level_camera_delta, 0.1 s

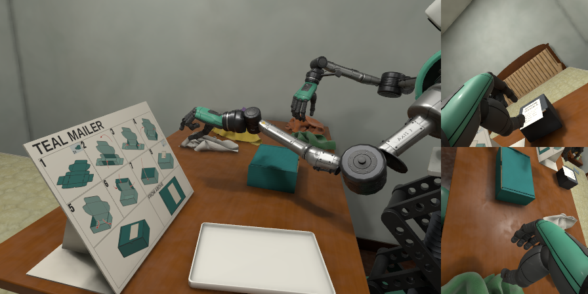R 383 275 1281, 17 97 15, -71 22 -66, 52, tips 15 13 124, 21 80 125, 4 80 125, -12 81 122, -28 83 109. L -92 276 946, -68 71 19, 69 70 -19, 14, tips 15 -26 124, 15 -67 125, 6 -43 74, -10 -40 66, -22 -39 60. Base. Camera 434, 2 32 95, 100 -5 0

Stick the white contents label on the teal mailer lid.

R500500500500500500501t500500500m500500500r500500500l500500500 L490514496500500500501t500500500i500500500m500500500r500500500l500500500 B500500500
